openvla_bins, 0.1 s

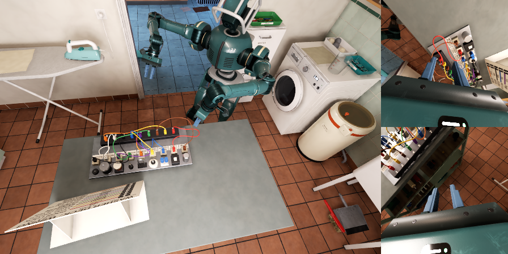R -258 -314 1120, -29 88 38, -90 -39 21, 28. L 39 -30 894, -29 50 82, -51 64 -57, 40. Base. Camera 968, 6 -57 -82

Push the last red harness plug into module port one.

128 128 128 128 128 128 65 136 121 132 118 146 141 93 128 128 128
